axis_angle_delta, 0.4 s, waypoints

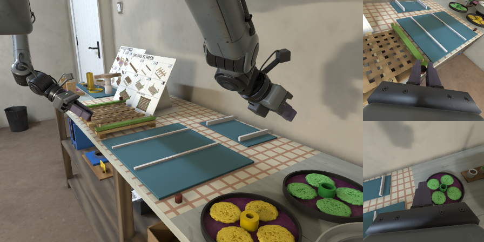R 599 -395 210, 82 -7 -57, -8 -100 0, 0. L 243 235 91, 65 -52 -55, -63 -78 0, 18. Base. Camera 50 -813 418, 48 81 -33, 86 -50 0

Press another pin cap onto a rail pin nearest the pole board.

right position: 0.0 0.0 0.0
left position: 0.6 -0.4 -0.1; gripper: 0.0
base: 0.0 0.0 0.0
